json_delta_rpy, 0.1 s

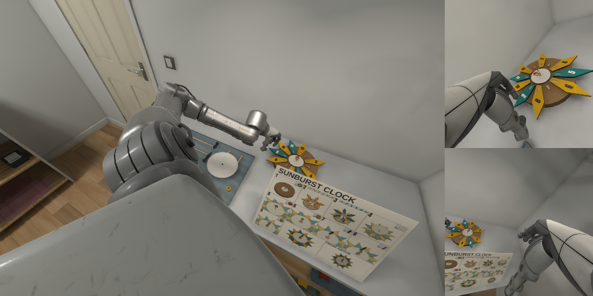R 450 2 1464, 0 0 -100, 100 0 0, 104, tips 9 -10 133, 25 112 135, 7 113 135, -11 113 131. L 592 408 967, -2 -9 -100, -100 0 2, 25, tips 15 -22 122, 17 -79 124, 7 -47 80, -11 -44 71. Base. Head 59 50. Camera 96 69 1618, 33 55 -76, 85 -52 0

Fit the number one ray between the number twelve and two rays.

{"left": {"position": {"x": -11.3, "y": 25.8, "z": 2.4}, "rotation": {"roll": 0.5, "pitch": -0.3, "yaw": 5.9}, "grip": 0.25}}
